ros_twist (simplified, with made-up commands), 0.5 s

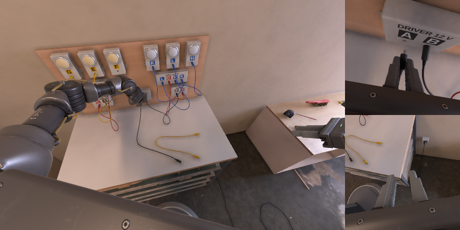R 487 -389 333, 44 48 -76, 74 -67 1, 25. L 701 367 120, 52 24 -82, 42 -91 0, 11. Base. Head 12 50. Camera 125 16 745, 63 14 -77, 21 -98 0

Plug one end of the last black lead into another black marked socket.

right_twist: {linear: {x: 0.000, y: 0.000, z: 0.000}, angular: {x: 0.00, y: 0.00, z: 0.00}}
right_gripper: {position: 0.025}
left_twist: {linear: {x: 0.018, y: 0.015, z: 0.002}, angular: {x: 0.00, y: 0.00, z: 0.00}}
left_gripper: {position: 0.000}
cmd_vel: {linear: {x: 0.000, y: 0.000}, angular: {z: 0.000}}
head: {pan: 0.00, tilt: 0.00}
